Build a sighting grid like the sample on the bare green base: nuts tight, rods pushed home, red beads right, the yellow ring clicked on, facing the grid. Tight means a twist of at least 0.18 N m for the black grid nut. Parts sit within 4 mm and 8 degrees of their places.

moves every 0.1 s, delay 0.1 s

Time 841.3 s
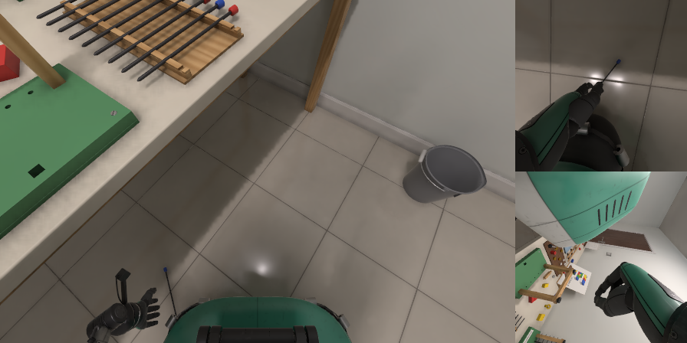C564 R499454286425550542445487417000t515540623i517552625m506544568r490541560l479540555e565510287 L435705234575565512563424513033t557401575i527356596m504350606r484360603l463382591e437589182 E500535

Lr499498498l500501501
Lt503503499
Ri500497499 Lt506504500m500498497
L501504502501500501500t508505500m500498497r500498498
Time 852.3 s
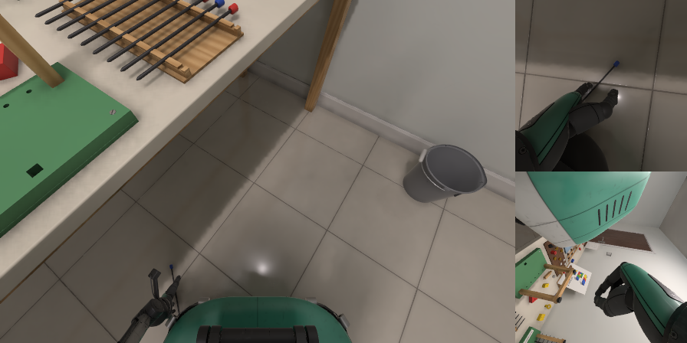C564 R499454286425550542445487418000t515540623i517552625m506544568r490541560l479540555e562511288 L441730238566573517573432507061t573428589i527356596m505348604r483359602l463383592e440597209 E500535

Ri501497499 L506501505500501500500
L509499506501501499500
L508499506501501499500
L508499506501501499500
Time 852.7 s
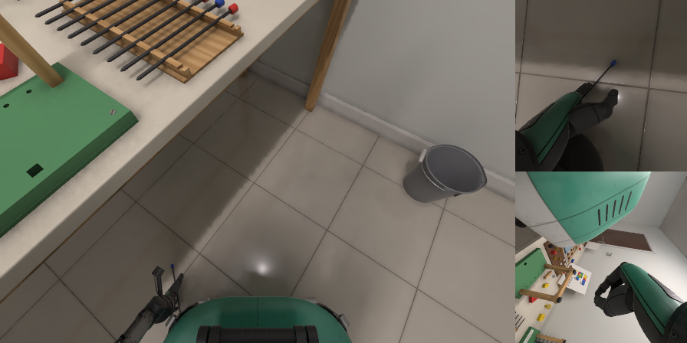C564 R499454286425550542445487418000t515540623i518552625m506544568r490541560l479540555e562511288 L443730240567573517573432505061t573428589i527356596m505348604r483359602l463383592e441597213 E500535

L508499507501502499500
L508499507
L509499507500501499500
L509499506500501498500
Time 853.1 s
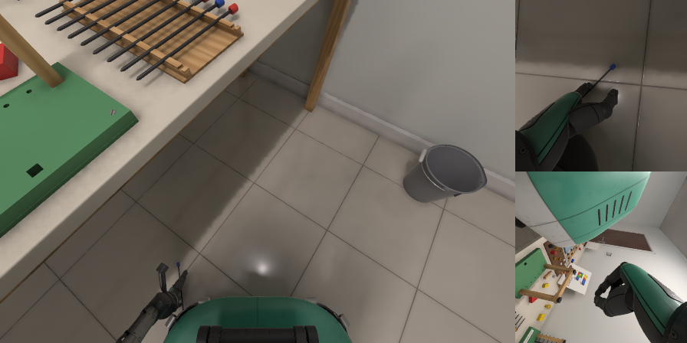C564 R499454286425550542445487418000t515540623i518552625m506544568r490541560l479540555e562511288 L446730242568572517572431503061t573428589i527356596m505348604r483359602l463383592e442597214 E500535

L509499505501502498500
L508499504
Ri500497499 L508499504500501499500
L508498504500501499500
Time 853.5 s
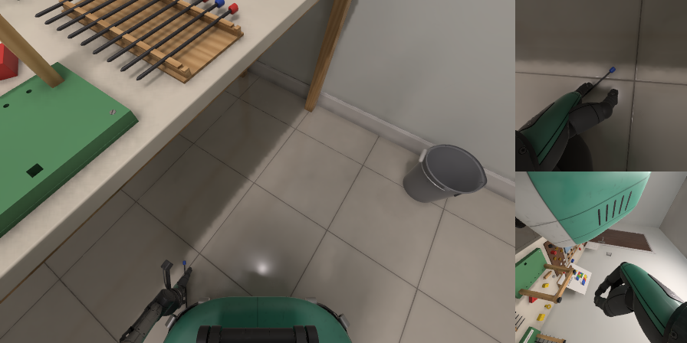C564 R499454286425550542445487418000t515540623i518552625m506544568r490541560l479540555e562511288 L450730244569570516571429501061t573428589i527356596m505348604r483359602l463383592e443597215 E500535

L508499505500502499500
L508499504500502499500
L508499505500502499500
L508499503500501499500
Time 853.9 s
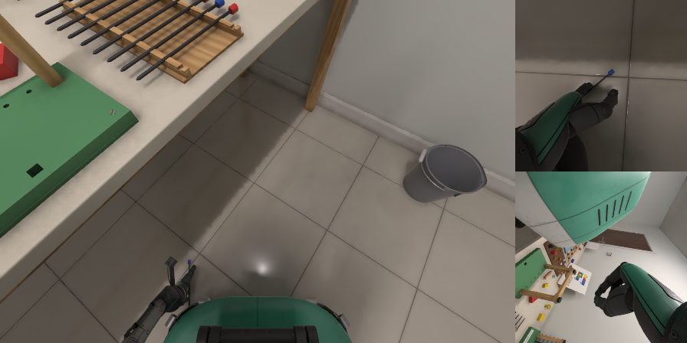C564 R499454286425550542445487418000t515540623i517552625m506544568r490541560l479540555e562511288 L454729246571569514570428500061t573428589i527356596m505348604r483359602l463383592e444598216 E500535

L507499504500501499500
L505499502500501499500
hold
L501499500
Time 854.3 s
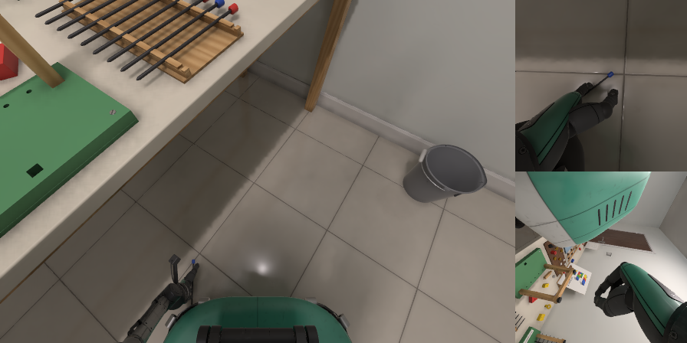C564 R499454286425550542445487418000t515540623i517552625m506544568r490541560l479540555e562511288 L456729247572568513569428499061t573428589i527356596m505348604r483359602l463383592e445598217 E500535

hold
hold
hold
hold
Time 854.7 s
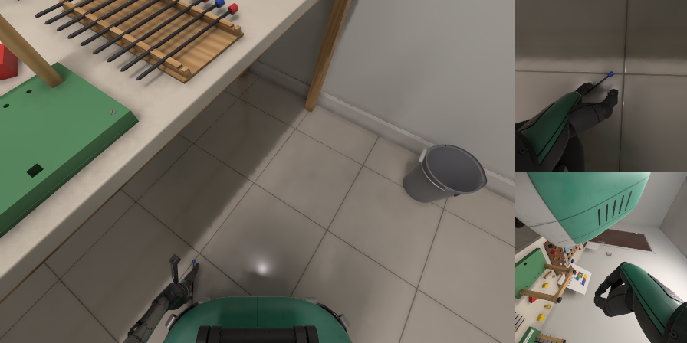C564 R499454286425550542445487418000t515540623i517552625m506544568r490541560l479540555e562511288 L456729247572568513569427499061t573428589i527356596m505348604r483359602l463383592e445598216 E500535

hold
hold
L500500500
hold
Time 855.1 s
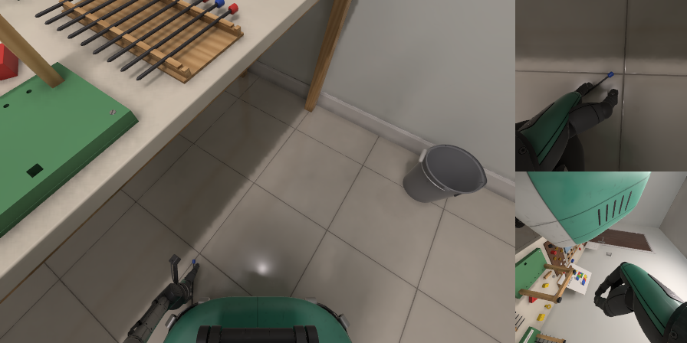C564 R499454286425550542445487418000t515540623i517552625m506544568r490541560l479540555e562511288 L456729247572568513569427499061t573428589i527356596m505348604r483358602l463383592e445598216 E500535

hold
hold
L504500501499502499500
L508499503499503499500
L510499504499503499500
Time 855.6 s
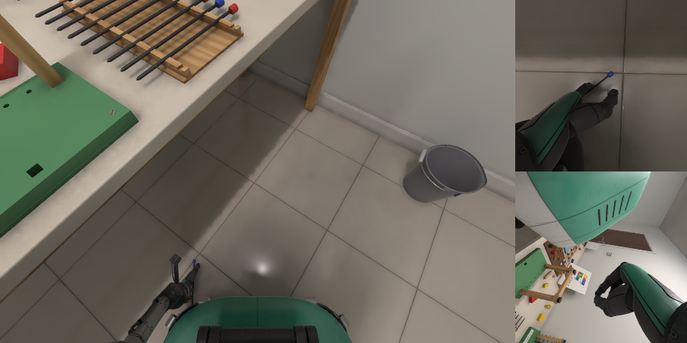C564 R499454286425550542445487418000t515540623i517552625m506544568r490541560l479540555e562511288 L457729248573568511568427498061t573428589i527356596m505348604r483358602l463383592e445598217 E500535

L509499503499503499500
L509499503499503499500
L509499503499503499500
L509499503499503499500
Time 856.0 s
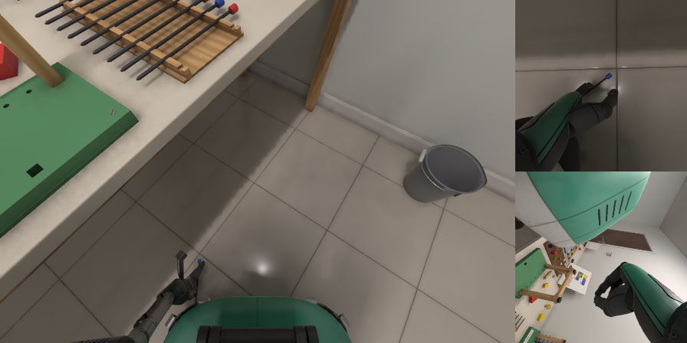C564 R499454286425550542445487418000t515540623i517552625m506544568r490541560l479540555e562511288 L461729249574567507567426496061t573428589i527356596m505348604r483358602l463383592e446598219 E500535

L509499503499504499500
L509499502499504499500
L508499502499503500500
L508500502499503500500
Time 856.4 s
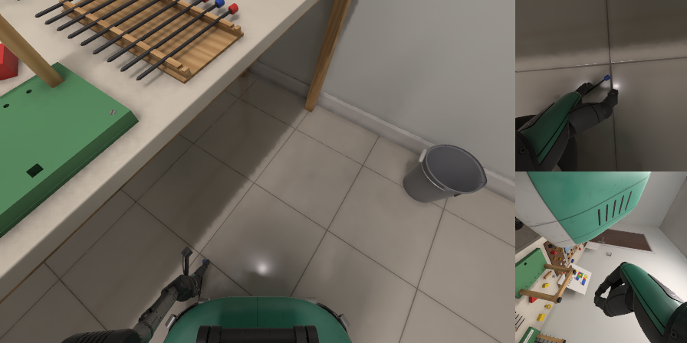C564 R499454286425550542445487418000t515540623i517552625m506544568r490541560l479540555e562511288 L465728250575566503566425494061t573428589i527356596m505348604r483358602l463383592e447597221 E500535

L508500501499504500500
L507499501499504499500
L506499500499503499500
Rt501503499i500496499 L505499501500503500500
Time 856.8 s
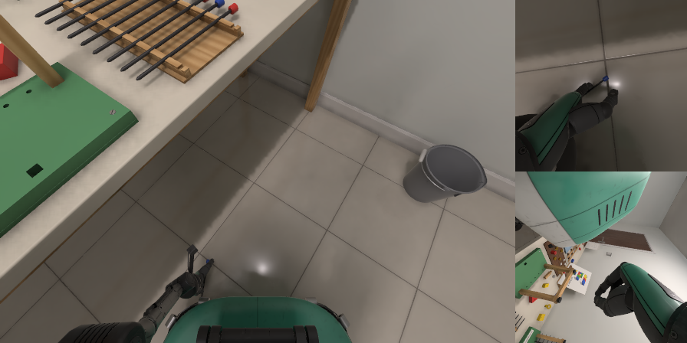C564 R499454286425550542445487418000t515540623i517552625m506544568r490541560l479540555e562511288 L468728250576566498565425492061t573428589i527356596m505348604r483358602l463383592e448597224 E500535

L504500500500503500500
L504500499500503500500
L503499499500503500500
Ri501497499 L504499498500504500500
